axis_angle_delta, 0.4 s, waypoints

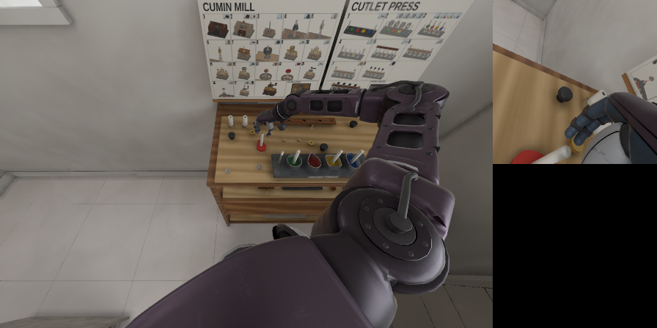R 492 -335 106, 0 0 -100, 87 50 0, 31, tips 12 18 105, 20 60 106, 6 61 105, -9 33 55, -18 33 50. Base. Head -30 57. Camera 111 -38 609, 47 -27 -84, -50 -87 0

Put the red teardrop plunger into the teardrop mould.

position: 0.1 0.1 -4.0; gripper: 1.7; thumb: 0.0 0.7 0.0; index: 0.0 -1.1 0.0; middle: 0.0 -0.8 0.0; ring: 0.0 0.0 0.0; little: 0.0 0.0 0.0
base: 0.0 0.0 0.0
